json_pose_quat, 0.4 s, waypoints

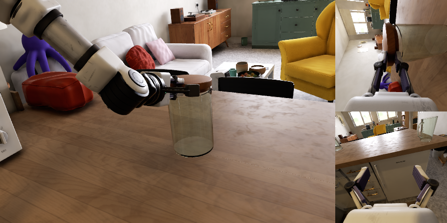R 582 -330 99, 76 64 -7, 63 -77 -14, 96. L 603 642 216, 62 71 -33, -22 -25 -94, 18. Camera 450 4 460, 17 89 -43, 97 -24 -11
{"right": {"position": [0.582, -0.330, 0.099], "rotation": [0.278, -0.704, -0.201, -0.623], "gripper": 0.096}, "left": {"position": [0.603, 0.642, 0.216], "rotation": [0.543, -0.763, 0.286, -0.202], "gripper": 0.018}}

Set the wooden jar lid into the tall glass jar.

{"right": {"position": [0.583, -0.330, 0.098]}, "left": {"position": [0.604, 0.644, 0.215], "rotation": [0.539, -0.766, 0.287, -0.200], "gripper": 0.033}}
